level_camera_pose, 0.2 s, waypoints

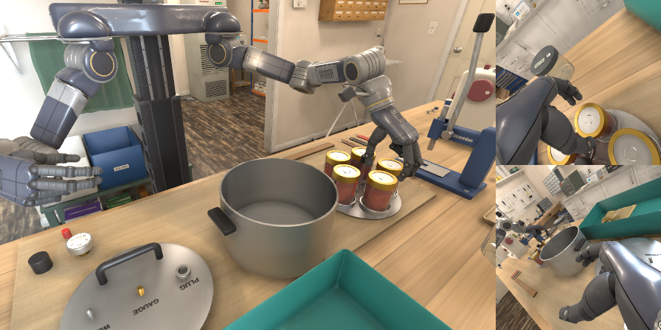R -301 245 413, 62 34 71, 76 0 -65, 80, tips 15 -1 124, 24 94 125, 6 95 125, -10 40 66, -21 39 60. L 324 313 530, 0 100 0, -64 0 77, 64, tips 15 -7 125, 24 -87 125, 6 -86 126, -10 -43 56, -22 -42 51. Base. Camera 450, 0 50 86, 100 0 0
R425561353562534571576500435080t500500500i500500500m500500500r500500500l500500500 L581578382500600500436500577064t500500500i500500500m500500500r500500500l500500500 B500500500

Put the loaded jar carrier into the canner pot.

Rr500500499l500501500 L580572387500600501446500584066t500499500i500502500m500501500r500502506l500502505
